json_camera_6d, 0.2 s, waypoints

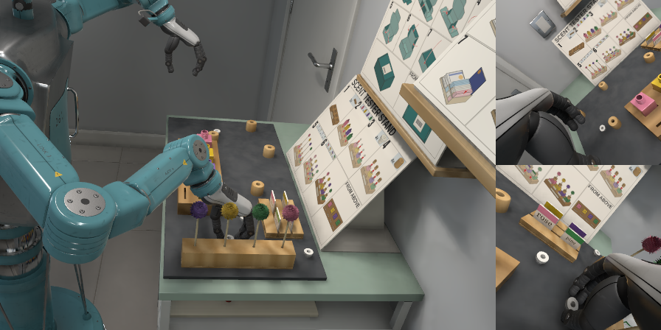R -40 153 1067, -13 85 52, 99 14 2, 20, tips 16 29 124, 24 65 125, 6 63 125. L -176 -263 1357, -13 84 52, -99 -5 -16, 50, tips 15 -14 124, 24 -79 125, 6 -79 126. Base. Camera 715, 13 -85 -52
{"right": {"position": [-0.040, 0.153, 1.067], "rotation": [0.056, -0.514, 0.856, 0.989, 0.145, 0.022], "gripper": 0.020, "thumb": [0.016, 0.029, 0.124], "index": [0.024, 0.065, 0.125], "middle": [0.006, 0.063, 0.125]}, "left": {"position": [-0.176, -0.263, 1.357], "rotation": [0.111, 0.533, -0.839, -0.985, -0.051, -0.163], "gripper": 0.050, "thumb": [0.015, -0.014, 0.124], "index": [0.024, -0.079, 0.125], "middle": [0.006, -0.079, 0.126]}, "base": [0.000, 0.000, 0.000]}

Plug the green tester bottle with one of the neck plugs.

{"right": {"position": [-0.041, 0.154, 1.068], "rotation": [0.057, -0.515, 0.856, 0.989, 0.144, 0.021], "gripper": 0.013, "thumb": [0.015, 0.033, 0.124], "index": [0.024, 0.061, 0.125], "middle": [0.006, 0.058, 0.125]}, "left": {"position": [-0.176, -0.263, 1.357], "rotation": [0.111, 0.533, -0.839, -0.985, -0.051, -0.163], "gripper": 0.050, "thumb": [0.015, -0.014, 0.124], "index": [0.024, -0.079, 0.125], "middle": [0.006, -0.079, 0.125]}, "base": [0.000, 0.000, 0.000]}
